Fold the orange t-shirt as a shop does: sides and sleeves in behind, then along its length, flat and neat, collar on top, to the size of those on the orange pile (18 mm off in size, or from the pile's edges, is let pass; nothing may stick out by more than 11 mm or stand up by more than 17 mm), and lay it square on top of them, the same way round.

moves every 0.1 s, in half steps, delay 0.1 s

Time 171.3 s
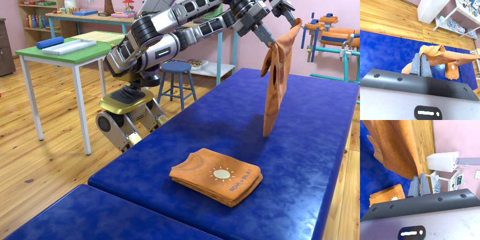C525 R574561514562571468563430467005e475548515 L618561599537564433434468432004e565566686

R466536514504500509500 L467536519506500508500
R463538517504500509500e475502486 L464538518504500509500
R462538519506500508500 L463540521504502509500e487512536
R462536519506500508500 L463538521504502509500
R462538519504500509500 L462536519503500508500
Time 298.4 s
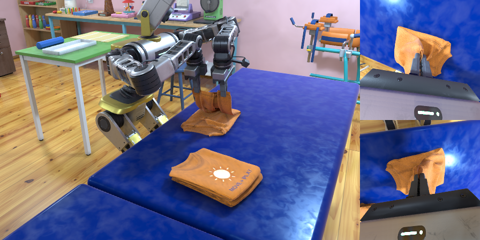C525 R517621570511597522540475588003e470585500 L544621559511597522460524412004e552566616

R488538472503500498500 L486538470503500498500
R487538475503500498500 L488540472503500498500
R489540474 L487540475
R490540475502500499500 L488540476502500499500
R489538478504500499500 L489538478502500499500
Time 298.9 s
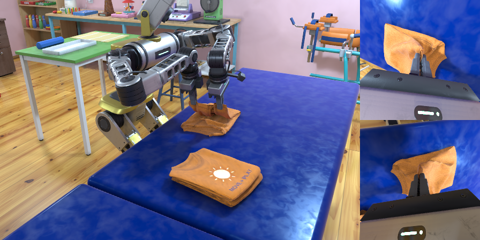C525 R514632563513596524540473588003e459592496 L540631551513596524461527412004e546573608

R492532481 L491534480502500499500e477520475
R491528484 L493528483e479514478
R495522489 L495522489502500499500
R495516493 L497516492
hold
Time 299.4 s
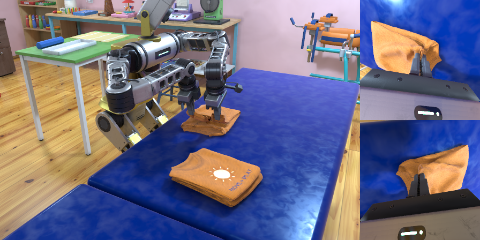C525 R512639559513596526540471587003e453595495 L538639547513596526461529413004e541577603

R499502498502500499500
hold
hold
hold
R499502498 L498502497
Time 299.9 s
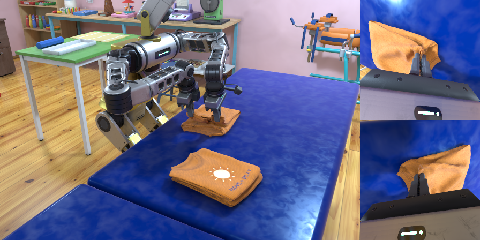C525 R512640559513595527540470587003e452595495 L538640547513596526461529413004e541577603

R497504495498500501500 L498506494
R494508492 L496510491498500501500
R493512490496500501500 L496510488497500502500
R492514489 L496512488497502502500
R492512489497500502500 L496514488496500501500
